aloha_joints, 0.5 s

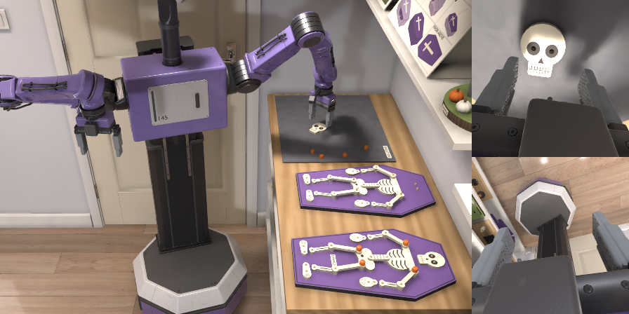R joints 154 73 58 128 76 128 -149, 343 -267 287, 0 0 -100, -38 -93 0, 94. L joints 147 29 -90 129 72 -47 -13, 37 566 59, 1 -1 -100, 88 47 0, 72. Torso joints 740. Base. Camera 1624 -211 1146, -78 21 -59, 27 96 -1
[2.560, 0.503, -1.579, 2.246, 1.256, -0.819, -0.224, 0.77, 2.687, 1.266, 1.005, 2.242, 1.325, 2.238, -2.609, 1.00, 0.740, 0.000, 0.000, 0.000]

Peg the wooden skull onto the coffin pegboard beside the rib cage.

[2.577, 0.578, -1.616, 2.214, 1.282, -0.798, -0.280, 0.77, 2.687, 1.266, 1.005, 2.243, 1.324, 2.238, -2.607, 1.00, 0.740, 0.000, 0.000, 0.000]
